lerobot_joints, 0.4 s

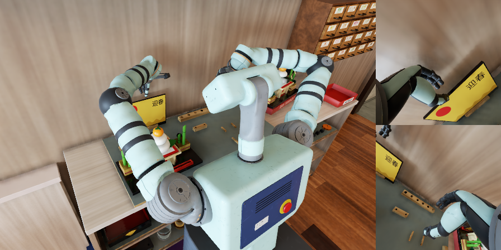R joints 145 88 -105 121 -119 94 -133, 492 -248 1092, 0 2 -100, 97 -24 0, 56, tips 12 5 104, 18 73 105, 4 74 106. L joints 127 38 -101 67 -112 71 -139, 691 43 1034, 6 1 -100, -100 0 -6, 22, tips 13 -22 105, 20 -57 105, 5 -57 105. Torso joints 163. Base. Camera -181 393 1584, 64 -45 -62, -54 -84 5
{"right_j1.pos": 145.1, "right_j2.pos": 88.2, "right_j3.pos": -104.8, "right_j4.pos": 121.3, "right_j5.pos": -119.1, "right_j6.pos": 93.7, "right_j7.pos": -133.3, "right_grip.pos": 70, "right_thumb_x.pos": 12.4, "right_thumb_y.pos": 4.9, "right_thumb_z.pos": 104.3, "right_index_x.pos": 17.8, "right_index_y.pos": 73.4, "right_index_z.pos": 104.9, "right_middle_x.pos": 3.8, "right_middle_y.pos": 74.0, "right_middle_z.pos": 105.6, "left_j1.pos": 126.8, "left_j2.pos": 38.0, "left_j3.pos": -101.0, "left_j4.pos": 67.1, "left_j5.pos": -111.9, "left_j6.pos": 70.7, "left_j7.pos": -139.1, "left_grip.pos": 27, "left_thumb_x.pos": 12.8, "left_thumb_y.pos": -21.9, "left_thumb_z.pos": 104.6, "left_index_x.pos": 20.2, "left_index_y.pos": -56.6, "left_index_z.pos": 105.1, "left_middle_x.pos": 5.3, "left_middle_y.pos": -56.6, "left_middle_z.pos": 104.9, "t1.pos": 163.1, "forward.pos": 0.0, "left.pos": 0.0, "turn_left.pos": 0.0}

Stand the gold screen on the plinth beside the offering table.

{"right_j1.pos": 141.2, "right_j2.pos": 97.7, "right_j3.pos": -107.9, "right_j4.pos": 120.0, "right_j5.pos": -124.3, "right_j6.pos": 92.3, "right_j7.pos": -138.6, "right_grip.pos": 70, "right_thumb_x.pos": 12.5, "right_thumb_y.pos": 5.0, "right_thumb_z.pos": 104.3, "right_index_x.pos": 17.8, "right_index_y.pos": 73.4, "right_index_z.pos": 104.9, "right_middle_x.pos": 3.8, "right_middle_y.pos": 74.1, "right_middle_z.pos": 105.6, "left_j1.pos": 125.4, "left_j2.pos": 37.7, "left_j3.pos": -101.0, "left_j4.pos": 67.6, "left_j5.pos": -113.0, "left_j6.pos": 68.6, "left_j7.pos": -137.2, "left_grip.pos": 27, "left_thumb_x.pos": 12.9, "left_thumb_y.pos": -22.0, "left_thumb_z.pos": 104.6, "left_index_x.pos": 20.2, "left_index_y.pos": -56.7, "left_index_z.pos": 105.1, "left_middle_x.pos": 5.3, "left_middle_y.pos": -56.7, "left_middle_z.pos": 104.8, "t1.pos": 163.1, "forward.pos": 0.0, "left.pos": 0.0, "turn_left.pos": 0.0}
